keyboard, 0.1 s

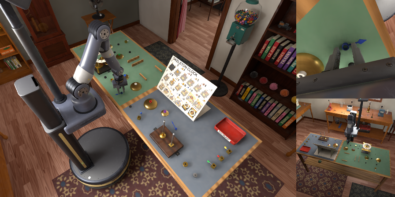R -224 1073 980, 0 100 0, -95 0 -31, 29. Base. Camera 1099, 0 77 64, 100 1 0

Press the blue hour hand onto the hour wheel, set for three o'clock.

> f1
